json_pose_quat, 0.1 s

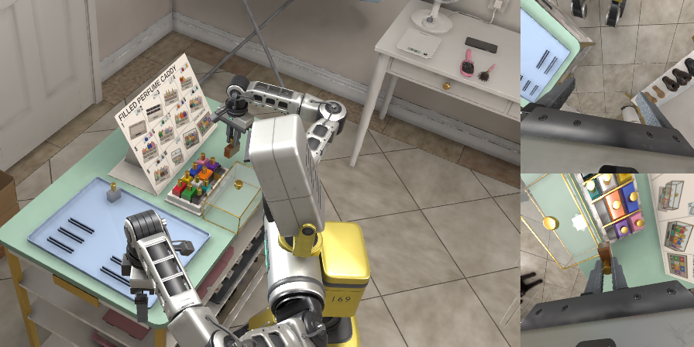R 171 -585 928, -1 -1 -100, 78 -62 0, 15. L 380 136 1107, 0 0 -100, 0 100 0, 110. Base. Camera 297 901 2207, -11 -72 -69, -99 4 12
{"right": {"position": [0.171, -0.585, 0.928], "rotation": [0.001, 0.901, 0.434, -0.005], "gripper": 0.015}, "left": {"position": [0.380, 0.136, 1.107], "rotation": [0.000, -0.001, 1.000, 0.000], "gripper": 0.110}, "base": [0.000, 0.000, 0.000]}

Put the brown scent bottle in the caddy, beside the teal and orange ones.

{"right": {"position": [0.208, -0.546, 0.922], "rotation": [0.003, 0.862, 0.507, 0.000], "gripper": 0.000}}
